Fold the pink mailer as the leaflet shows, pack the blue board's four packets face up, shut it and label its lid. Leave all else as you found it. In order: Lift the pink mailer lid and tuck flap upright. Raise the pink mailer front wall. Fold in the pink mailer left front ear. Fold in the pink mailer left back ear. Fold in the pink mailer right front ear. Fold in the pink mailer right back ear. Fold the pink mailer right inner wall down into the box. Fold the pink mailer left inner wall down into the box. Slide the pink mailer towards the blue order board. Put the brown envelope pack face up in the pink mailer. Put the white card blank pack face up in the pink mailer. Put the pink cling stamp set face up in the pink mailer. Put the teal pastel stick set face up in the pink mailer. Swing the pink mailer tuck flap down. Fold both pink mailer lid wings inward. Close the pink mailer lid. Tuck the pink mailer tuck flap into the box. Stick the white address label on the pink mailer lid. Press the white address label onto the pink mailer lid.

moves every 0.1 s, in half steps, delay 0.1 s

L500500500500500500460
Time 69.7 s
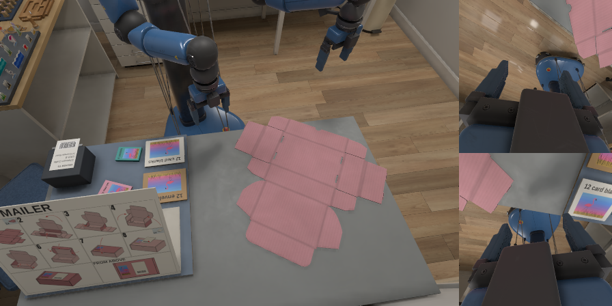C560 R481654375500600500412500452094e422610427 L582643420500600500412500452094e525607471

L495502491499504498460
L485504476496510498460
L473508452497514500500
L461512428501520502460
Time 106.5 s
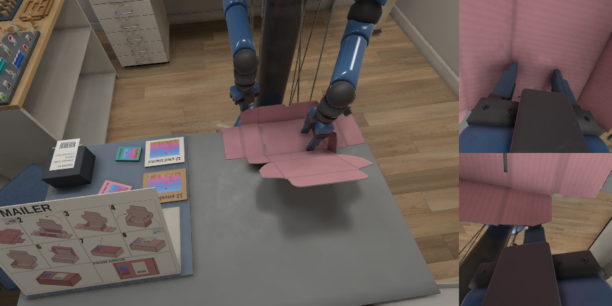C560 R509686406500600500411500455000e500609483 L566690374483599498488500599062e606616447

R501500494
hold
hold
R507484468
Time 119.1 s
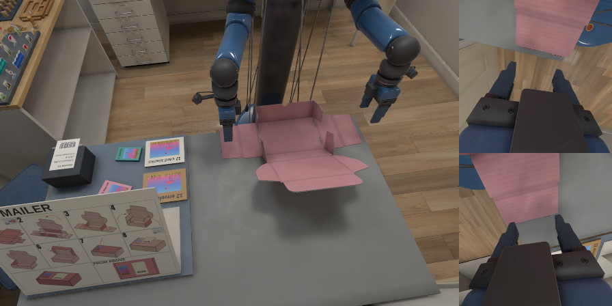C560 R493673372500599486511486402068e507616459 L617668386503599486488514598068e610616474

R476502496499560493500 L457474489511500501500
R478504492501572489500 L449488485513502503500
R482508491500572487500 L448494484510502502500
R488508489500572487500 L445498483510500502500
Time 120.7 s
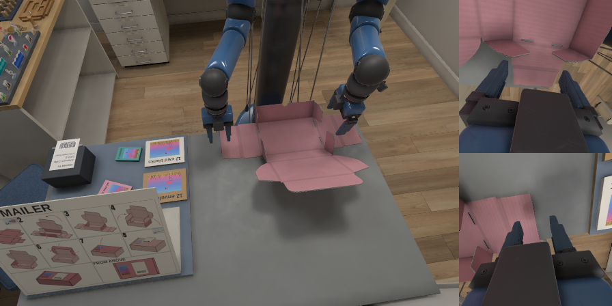C560 R487677368501599486401500488050e506617453 L585666378499599510490490599094e608617448

R500498500501490502518 L508500504500502500474
R498494501503474503500 L524500506497502500500
R496492501502458506500 L539504509496502498500
R493494504504446507500 L548510514496504498500
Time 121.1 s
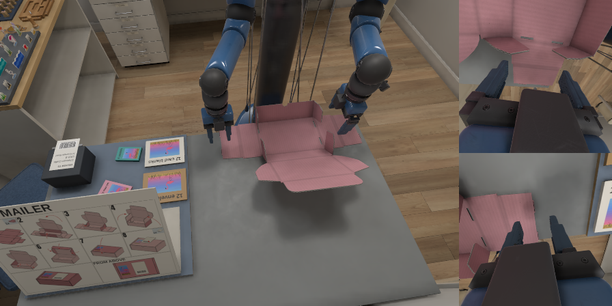C560 R487677368502599487402499479050e506617453 L587666378499600509491490599094e609617449

R491496505505438509500 L554518515
R491500505506434511500 L557522515497502497500
R490504503506432508500 L557526515497502497500
R488510505508430506500 L555530517497504500500
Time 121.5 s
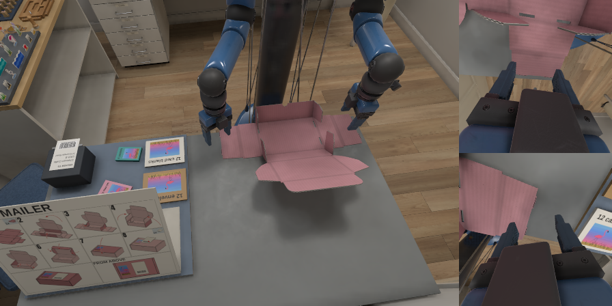C560 R485676369500600491422494438068e506617451 L599669381500600507493493599068e611617456

R487516506508430506500 L554534515496504498500
R488520507508430506500 L553536513
R489526506507432505500 L548538514497502497500
R491530505507434502500 L544540513
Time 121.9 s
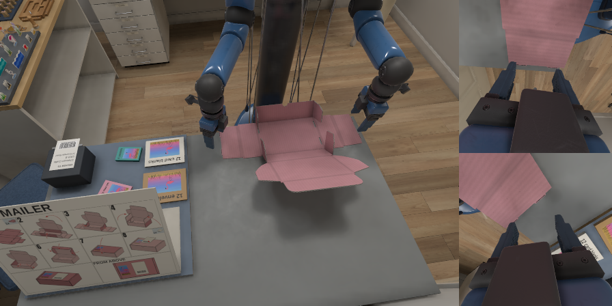C560 R482680370499600497466497406068e505617448 L611677385501600505495495600068e611617461

R493530504507440502500 L537542511496502498500
R494532502507446502500 L529542507
R498532501504460502500 L518538506499502498500
R503530500501482502500 L504532502
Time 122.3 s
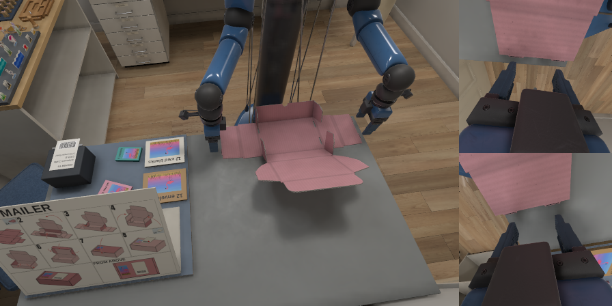C560 R480687371497600502512502401068e504617446 L620687387502600503496497600068e611617464

R506522501500496500500 L496522501
R508510501 L492510499
R513506503 L486508499
R515506503 L483508498
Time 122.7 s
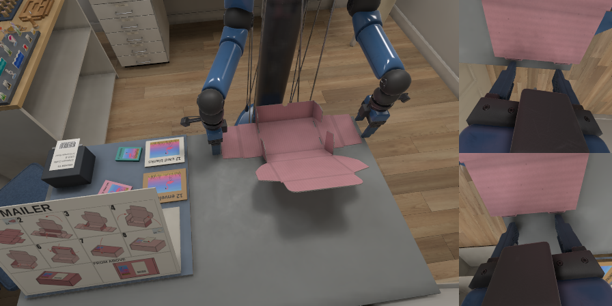C560 R481691371497600501520502402068e504617445 L620691387503600501496499600067e611617464

R511506501 L485508497
R508506501
hold
hold
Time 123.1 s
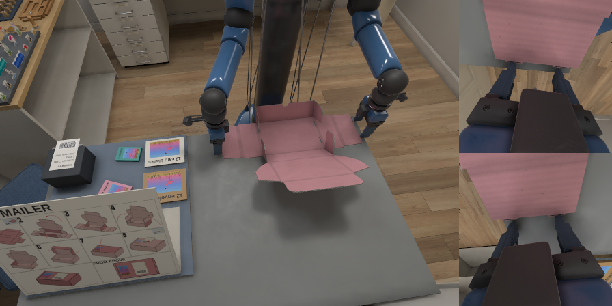C560 R482691371496600501519502402067e504617446 L619691387504600501495499600067e611617464

R508500501500498497500 L490500498500504503500
R510494502497498497500 L490494498498506504500
R510492502 L490492498498506504500
hold
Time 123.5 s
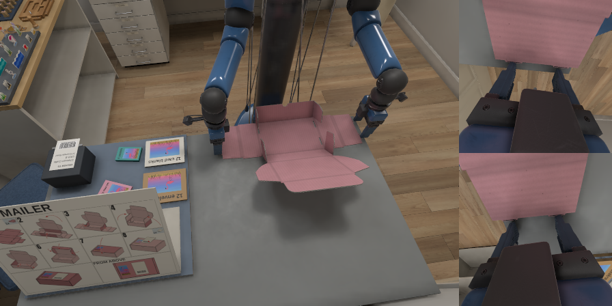C560 R482690371496600499519500402068e505617447 L619690387504600500496500600067e611617465

hold
hold
hold
hold
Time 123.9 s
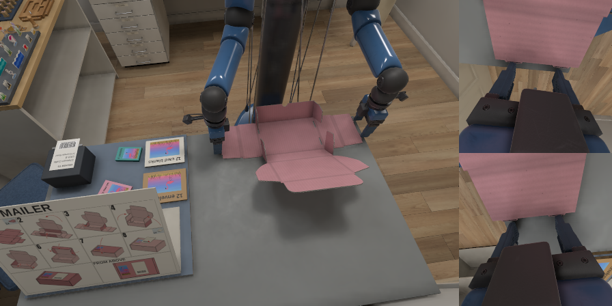C560 R482690371495600499519500402068e505617447 L619690387504600500496500600068e611617465

R510496502498496494500 L489492496495504504500
R511488501492496494500 L488486495491502502500
R514484501486498493500 L485482497484502503500
R515484503482500491500 L483482498481502503500
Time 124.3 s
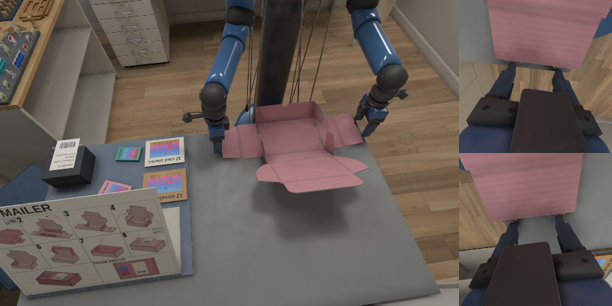C560 R483688370496600495519495402068e505617449 L619688386505600495495505600067e611617467

R512492505489500493500 L486490499487502503500
R509498505496498495500
hold
hold
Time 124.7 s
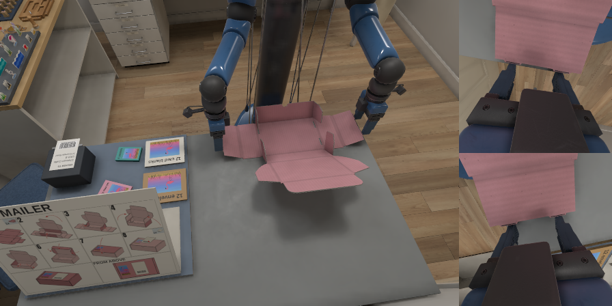C560 R484686371499599487517487402068e507617454 L618686386505599488494513599067e610616472

R515484503500506497500 L483482498500494503500
R526464507497514497500 L472462497497488503500
R534448506 L465446495497492503500
R538440508 L462438495
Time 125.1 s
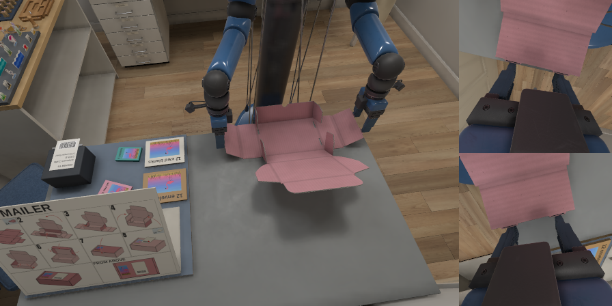C560 R487680371498599486511486402068e507616456 L614681386505599487488514598068e611616473

R542438507 L456436495
R550442508 L450440492500502500500
R563446507 L437446490
R577454509 L423454489
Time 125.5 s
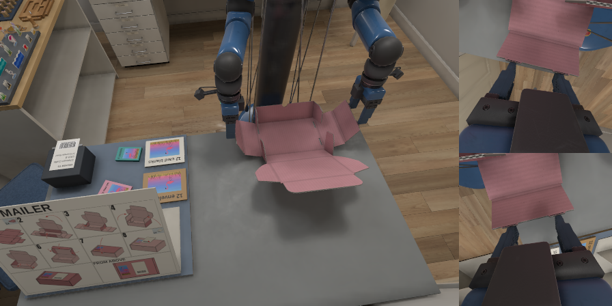C560 R497667372498599486511486402068e506616460 L604667385505599486489514598068e613616472

R593470511 L407470489
R588486512 L412486488
R518498503 L482498497
R441506492 L559506508
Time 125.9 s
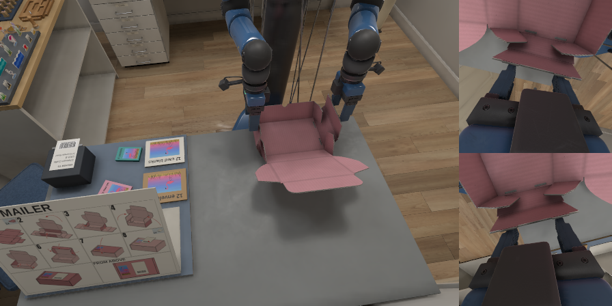C560 R514662374498599486512486402068e502616461 L587661383505599486489514598068e613617464

R411518490 L590518511
R411530490 L590530514
R414548491 L581540513
R421558490 L567536509
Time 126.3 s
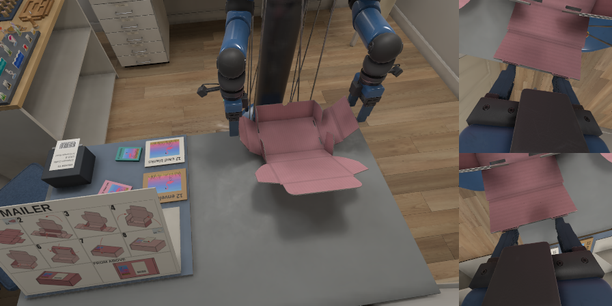C560 R496667372500599486511486402068e506616460 L605666385504599486489514598068e613616471

R451538494 L537494503
R479512497500506500482 L504454499500500500526
R482502497500532497500 L476454494506500501500
R475504495499560493500 L458474490511498501500
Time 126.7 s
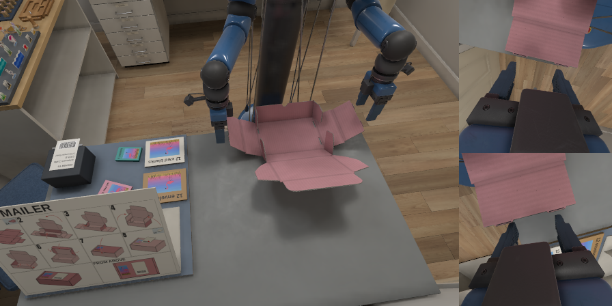C560 R486674371500599486506486401068e507616457 L610663385504599487489513598068e612616473

R478506492500570490500 L449488485513498503500
R482506491500572487500 L445494483511500504500
R488506492501574489500 L445498483511500504500
R494506492500574490500 L446500485510500502500
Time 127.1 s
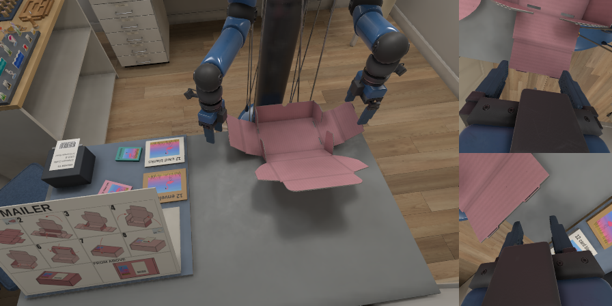C560 R482675370501599486453488413050e507617454 L599661382502600496488504599094e612617463

R499506493500572490500 L446502485510500502500
R501506494501572489500 L447506487510500502500
R501506494501570489500 L450510487508500504500
R501504494501564489500 L456514487509498505500
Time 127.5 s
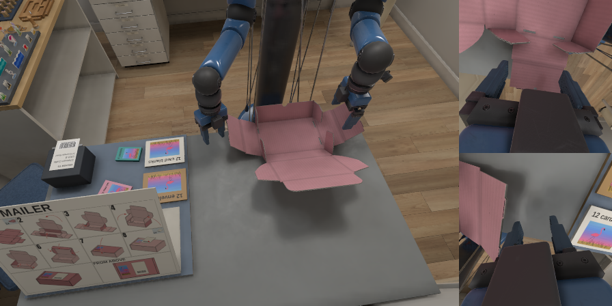C560 R481677368501599486413494451050e507617452 L587662379501600503488497599094e610617453

R500504497501554492500 L464518491510498502500
R499502498501544494500 L474518493507500502500
R500500500499526496500 L486510496504500502500
hold
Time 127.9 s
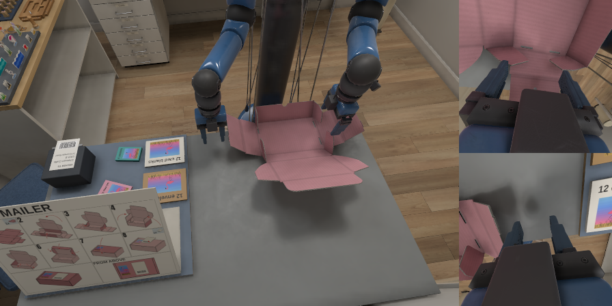C560 R481677367501599486401499488050e506617451 L580666377499600510487490599094e607616447

hold
hold
L500512503
L499522506
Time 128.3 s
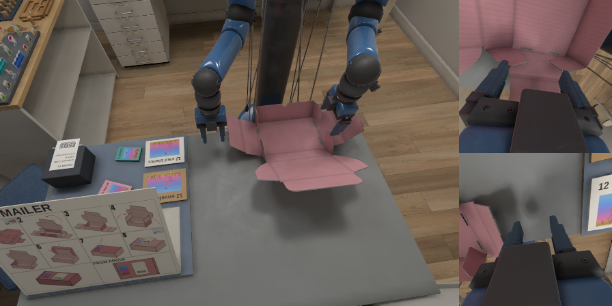C560 R481677367501599486401500489050e506617451 L580666377499599510487490599094e607616446

L499518511500502500500
R500500500 L498512517498502501500
L498518520490500500500
L500522518482500497475
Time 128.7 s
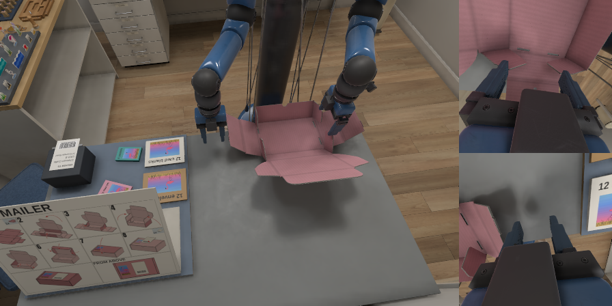C560 R481677367502599486401500489050e506617451 L579669380499600507488493599093e608617449

L500524516487500497500
L498522510498500501460
L498524504504500502460
L500526500504500499460
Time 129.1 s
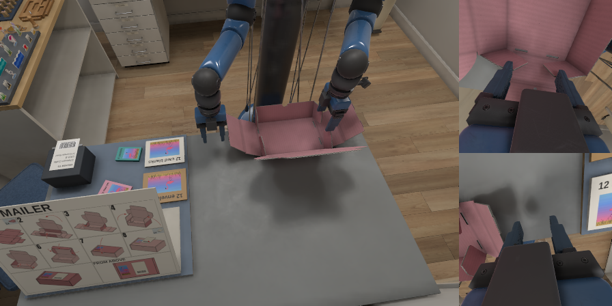C560 R481677368502599485401500489050e506617451 L579672383500600498487502599071e610617456

L499526498503500500460
L496524498503500500461
L496520498
L497516497
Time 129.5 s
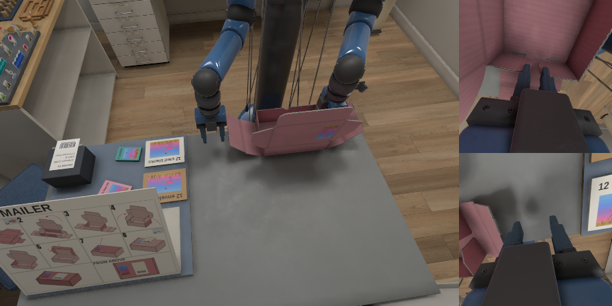C560 R481677367502599486401500489050e506617451 L578676383500600500487500599014e610617456

L499510498
L497512500
hold
hold
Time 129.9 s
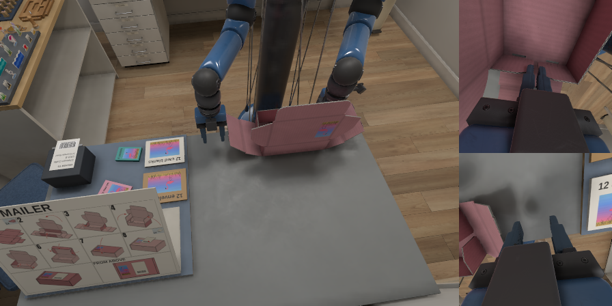C560 R481677368502599485401500489050e506617451 L577676382500600500487501599009e610617455

hold
R529468504492500499500
R557440510482500500500
R560444510475502505500 L503510500
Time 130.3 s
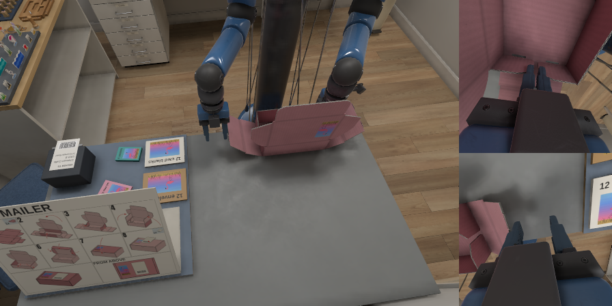C560 R486672368502598481401499489050e507617454 L577677382500600500487500599008e610617455

R553460508474504509500
R552472503471502503500
R554478505466498494500
R554482505470496489500
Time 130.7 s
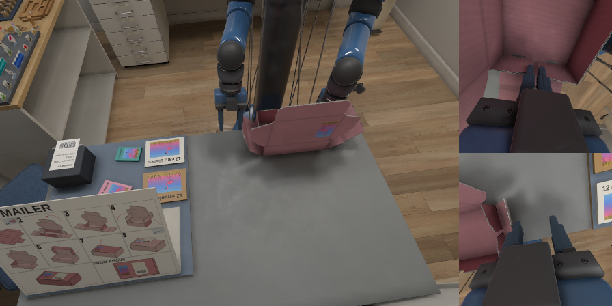C560 R498664370498592460401494491050e507614470 L577677382500600500487500599009e610617455

R556486505476494486500
R559492506481496490500
R559494506485498494504
R552496506
